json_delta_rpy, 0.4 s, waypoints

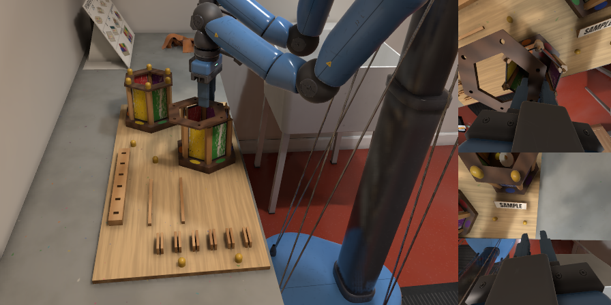R 425 -407 222, 14 -8 -99, 25 -96 11, 23. L 431 -112 196, 0 0 -100, -50 -87 0, 27. Base. Camera 521 884 726, -13 -81 -58, -99 13 4

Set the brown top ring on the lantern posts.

{"right": {"position": {"x": 0.1, "y": 0.1, "z": 0.0}}, "left": {"position": {"x": -28.2, "y": -47.7, "z": -1.8}, "rotation": {"roll": -0.2, "pitch": 0.2, "yaw": 0.0}, "grip": 0.00}, "base": {"forward": -0.1, "left": 0.0, "turn_left": 0.0}}
